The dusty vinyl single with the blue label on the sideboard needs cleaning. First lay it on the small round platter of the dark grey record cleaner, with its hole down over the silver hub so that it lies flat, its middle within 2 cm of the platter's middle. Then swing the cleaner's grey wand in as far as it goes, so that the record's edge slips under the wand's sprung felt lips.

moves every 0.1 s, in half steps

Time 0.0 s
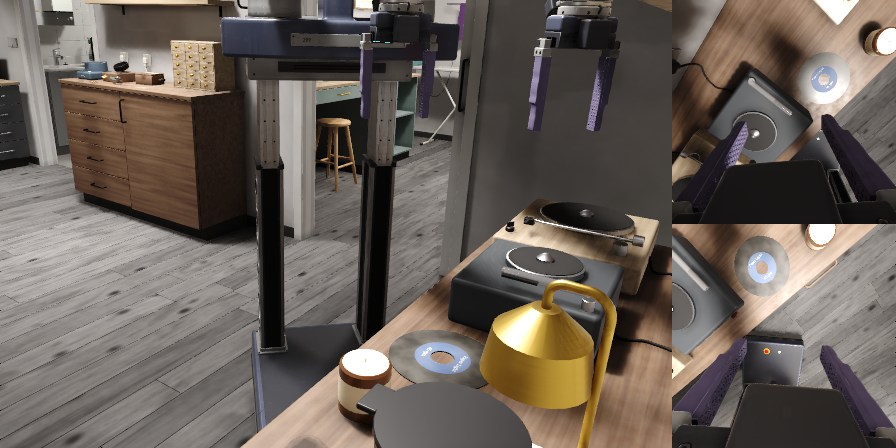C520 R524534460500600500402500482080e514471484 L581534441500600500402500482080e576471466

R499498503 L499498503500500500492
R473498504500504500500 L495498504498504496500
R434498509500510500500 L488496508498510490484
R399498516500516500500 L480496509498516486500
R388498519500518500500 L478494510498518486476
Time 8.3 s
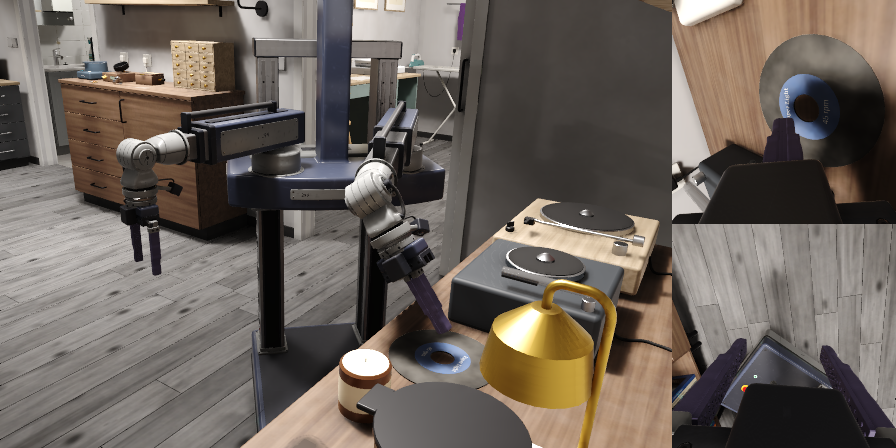C520 R401629525500600500434500575080e417566545 L547615441551579465435562545000e520566488

R500510500e497512499 L501510502e501512502
hold
hold
L502510499506502508500
L501522497509502515500
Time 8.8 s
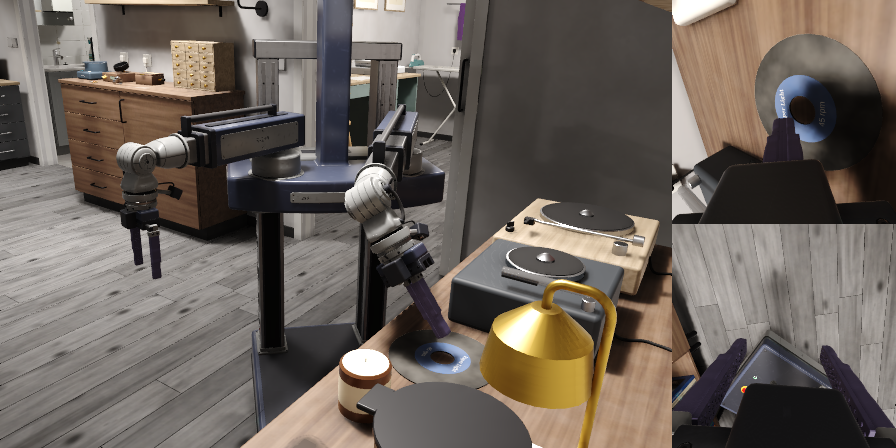C520 R401630525500600500434500575080e416568545 L547618441550580466434560545000e521568487

L501528497514500520500
L497526499514500520500
L497526499515500522500
L500526500515500524500
L502522499515500522500
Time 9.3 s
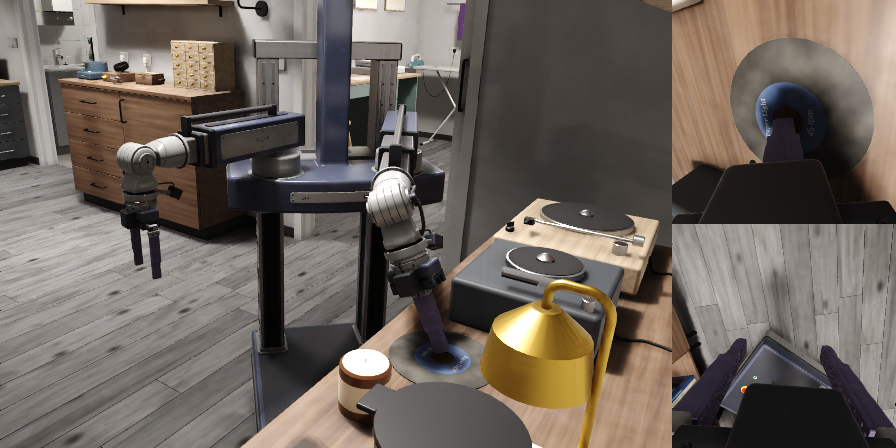C520 R401630525500600500434500575080e416568545 L546624441535591476426542552000e528568481

L503518501513500518500
L500510500508500512500
L501504502
L501502502501500502500
R502500499
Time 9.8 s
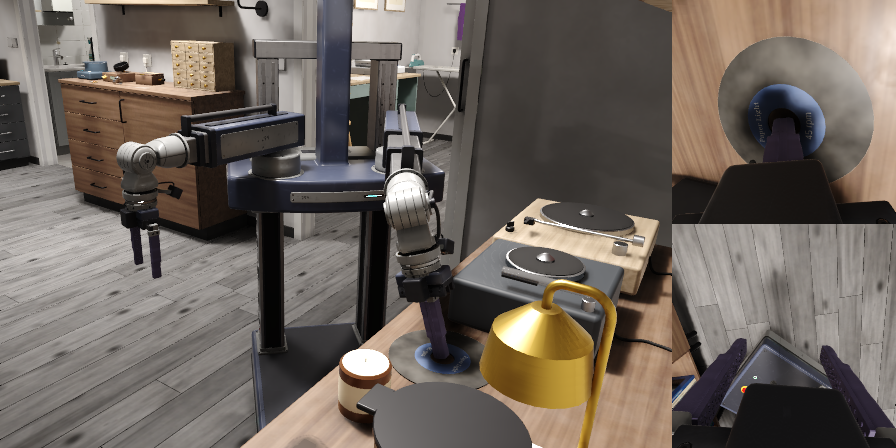C520 R401630525500600500434500575080e416567545 L547627441526595481422533554000e533567477

hold
L497502504
L490500507499500498500
L477498517
L460498528499500498500
R500498500 L447500538
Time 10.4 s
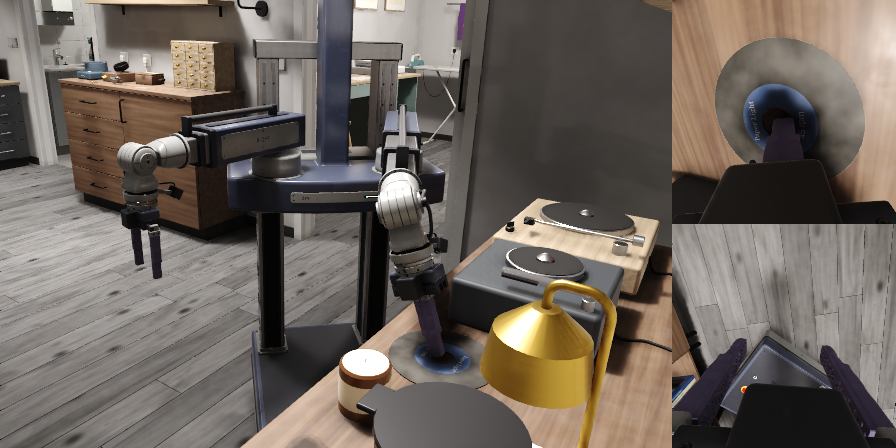C520 R401630525500600500434500575080e417568545 L543626443528594480423535554000e529568480

L450498534
L455500532
L453500533
R500498500 L462500527
L472498520
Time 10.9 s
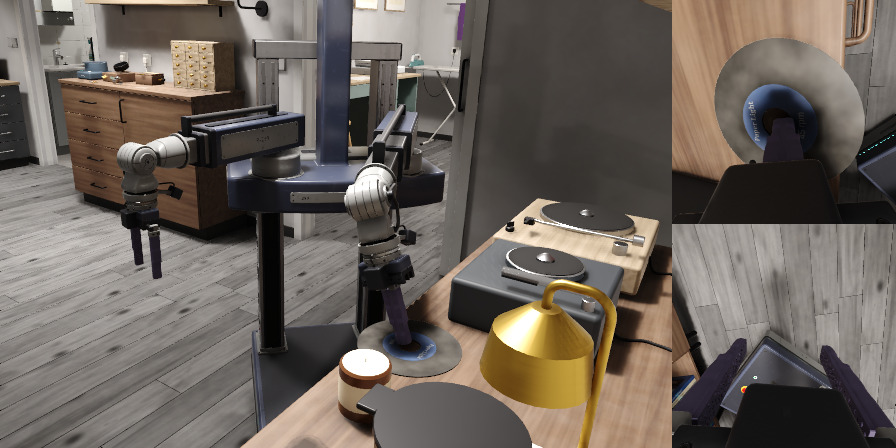C520 R401630525500600500434500575080e417568545 L532626451528594480423534554000e520568488

L485498511
hold
L500494500498500496500
L505486497492500488500
L505474497485500478500
